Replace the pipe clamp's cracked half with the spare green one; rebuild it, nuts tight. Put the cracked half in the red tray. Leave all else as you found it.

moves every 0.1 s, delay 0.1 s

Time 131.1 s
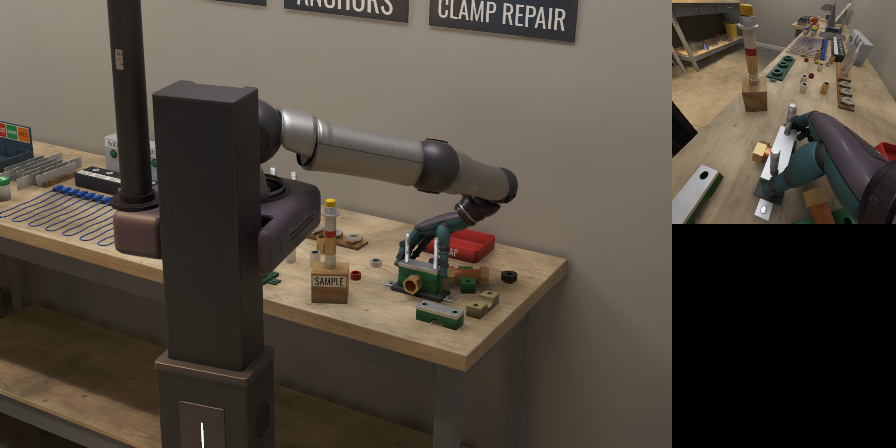C522 R548731761473586457415499552094t515494625i521604625m504602626r488598622l472597606e545655702

hold
hold
hold
hold
Ri499500500
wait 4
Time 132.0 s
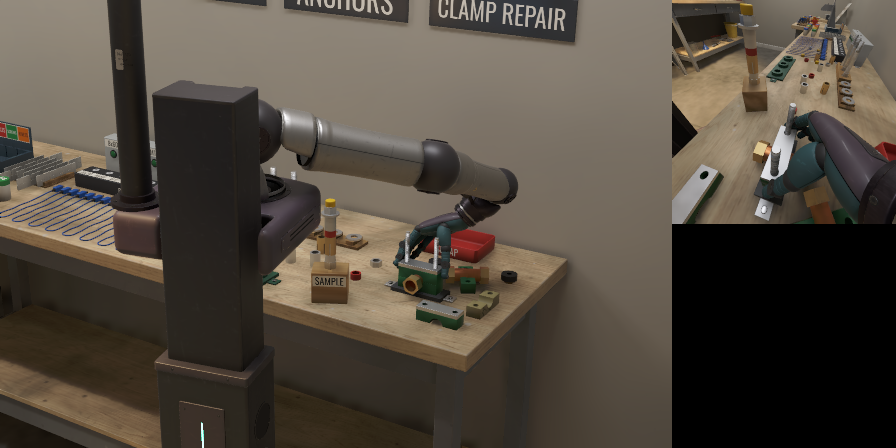C522 R548731761473586457415499552096t515493624i521606624m504604626r488602622l473598605e545655702

Ri500499500
hold
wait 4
R499497499
R499489499500501500500
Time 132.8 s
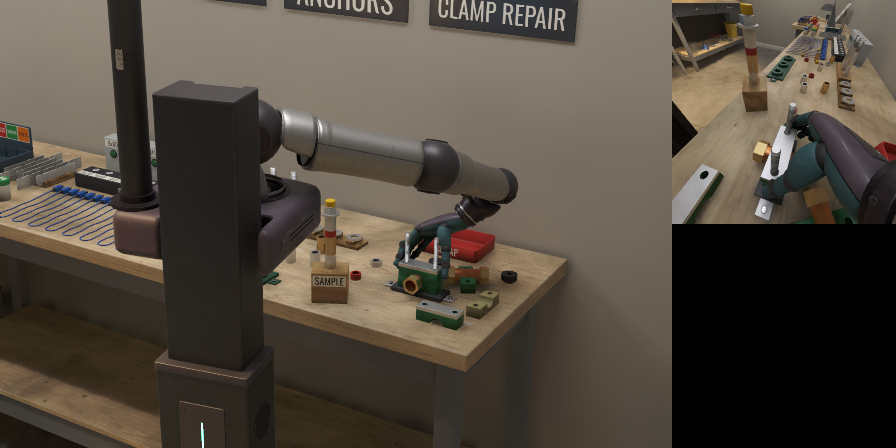C522 R548731761473586457415499552096t515493624i521605624m504604626r488602622l473599605e545655702

R500480500500503500500t500499500i500501500r500503500l500503498
R505474501501509500500t500497499m500501499r500505500l499506497
R512474503501516499500t500496499m500502499
R521480506501525499500
